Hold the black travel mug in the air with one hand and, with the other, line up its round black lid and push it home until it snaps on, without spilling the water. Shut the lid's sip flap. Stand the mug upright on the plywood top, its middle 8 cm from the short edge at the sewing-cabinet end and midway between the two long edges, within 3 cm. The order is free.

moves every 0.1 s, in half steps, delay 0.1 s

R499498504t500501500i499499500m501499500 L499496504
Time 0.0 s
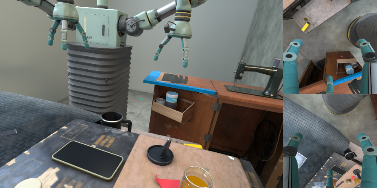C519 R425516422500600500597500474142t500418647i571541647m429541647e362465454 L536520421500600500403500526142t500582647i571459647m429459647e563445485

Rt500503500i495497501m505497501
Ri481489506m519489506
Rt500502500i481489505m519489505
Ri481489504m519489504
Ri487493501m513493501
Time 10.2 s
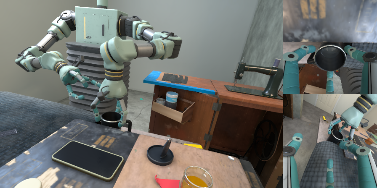C519 R446560414580538453449500414086t500418646i531518647m469518647e343550483 L479573383500600500403500474078t500547646i541476646m459476646e529507432

Lt500495500i496502500m504502500
Lt500495500i496502500m504502500
Lt500501500i496502500m504502500
Lt500495499i493504499m507504499
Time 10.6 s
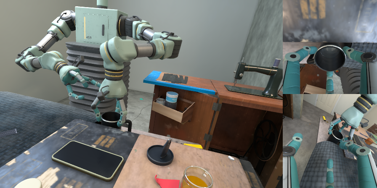C519 R446560414580538453449500414086t500418646i531518647m469518647e343550483 L479573383500600500403500475072t500544647i538478646m462478646e529507432

Lt500482496i479513494m522513494
Lt500470491i466520486m534520486
Lt500468489i463522482m537522482
Lt500470490i465521484m536521484
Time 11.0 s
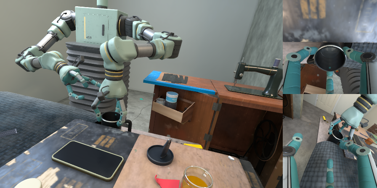C519 R446560414580538453449500414086t500418646i531518647m469518647e343550483 L479573383500600500403500474068t500542646i536479646m464479646e529507432

Lt500472491i468520486m533520486
Lt500474492i470519487m531519487
Lt500476493i471518489m529518489
Lt500477493i472517489m528518489
Lt500477494i473517490
R502498501 L499494504m527517490
R512498495 L498478506
R525496489 L499456508
R540496479498500499500 L501430511
R551496472 L506412515500502500500
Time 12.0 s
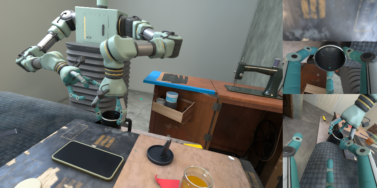C519 R449560413580538453449500414086t500418646i531518647m469518647e347550481 L479569384500600500403500475068t500542646i536479646m464479646e530504432

R562496464 L520408521500512500500
R567496461 L536414526500526500500
R567496461 L553438532500538500500
R562496465 L561458532500546500500
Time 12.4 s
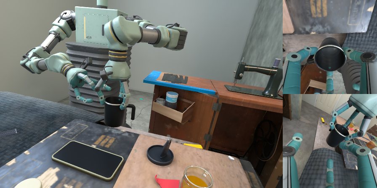C519 R458560407580537453449500414086t500418646i531518647m469518647e356550476 L482556386500600500402500481068t500542646i536479646m464479646e535497433

R551496472 L560474530500544500500
R541496478 L549480524500538500500t500477494i474517490m526518490
R528496484 L534486517503528499500
R518496489 L522488511501520498500
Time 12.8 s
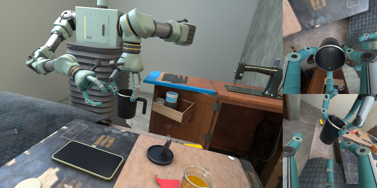C519 R468560401580538453449500414086t500418646i531518647m469518647e366548471 L492551391499600500400499507068t500542646i536479646m464479646e544493440

L510492508
R504498501 L504494506500504500500
hold
hold
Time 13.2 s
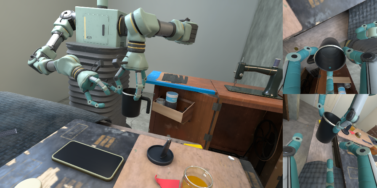C519 R471560399580537453449500414086t500418646i531518647m469518647e369548470 L495550393500600500401500516068t500542646i536479646m464479646e546491441

hold
R516496490
R535496478500498500500
R559496462
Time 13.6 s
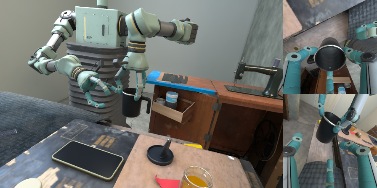C519 R472560398580537453449500414086t500418646i531518647m469518647e372547469 L495550393500600500401500516068t500542646i536479646m464479646e546492441

R571496456
R572496458
R566496465
R551496479
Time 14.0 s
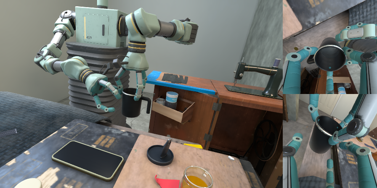C519 R483560391580538454450500413086t500418646i531518647m469518647e382542464 L495550392500600501401500516068t500542646i536479646m464479646e546492441

R537494489
R520496498
hold
R501496504
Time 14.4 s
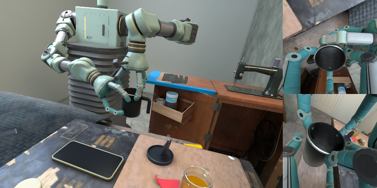C519 R491560388580538454450500413086t500418646i531518647m469518647e391538462 L495550393500600500401500516068t500542646i536479646m464479646e546492441

hold
hold
Li474518490m526519490
hold
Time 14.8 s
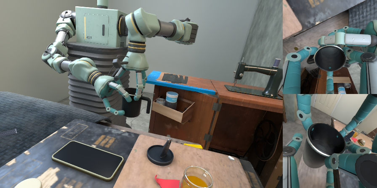C519 R491560388580538454450500413086t500418646i531518647m469518647e391538462 L495550393500600501401500516068t500542646i536479646m464479646e546491441

hold
hold
R498494506
hold
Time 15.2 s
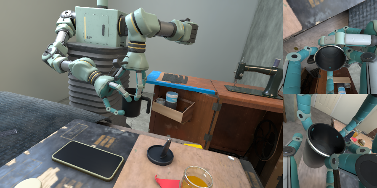C519 R491560388580538454450500413086t500418646i531518647m469518647e391538463 L495550393500600501401500516068t500543646i536479646m463479646e546492441

hold
R499496504
hold
Rt500513502i490493500m510494500
Rt500532506i490494500
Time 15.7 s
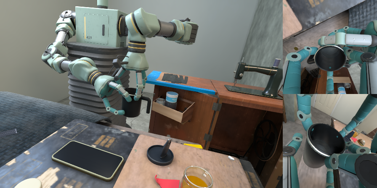C519 R491560388580538454450500413086t500418646i531518647m469518647e391538463 L495550393500600501401500516068t500543646i536479646m463480646e546491441

Rt500532506i489493500m511494500
Rt500532501i488492498m511492498
Rt500533500i488488496m511487497 Li475519490
Rt500533500i488483494m511482495
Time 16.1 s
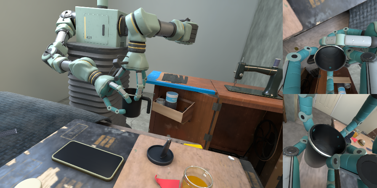C519 R492560388580538454450500413068t500436650i524519649m476520649e391538463 L495550392500600500401500516068t500543646i536479646m463480646e546491441

Rt500533499m510481495
Ri490482494
hold
hold
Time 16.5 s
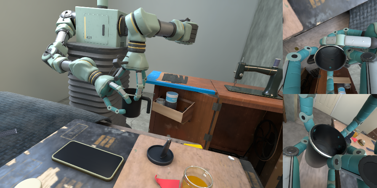C519 R492560388580538454450500413067t500437650i524520649m476520649e391538463 L495550392500600500401500515068t500543647i536480646m464480646e546491441

L498496506t500487497i487510496m514509496
L497492503t500500499i499500500m500500501
L497476503t500502500i501499500m499499500
L497454503t500502500i502499500m498499500
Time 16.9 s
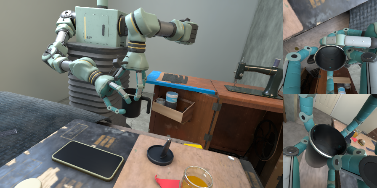C519 R492560388580538454450500413067t500437650i524520649m476520649e391538463 L495550392500600500401500515069t500544646i536479646m463480646e546491441

L497432503t500503500i502499500m497498499
L499426504t500505500i505497500m494497500
L499436502t500504500m495497500
L499454502t500502500m497497500
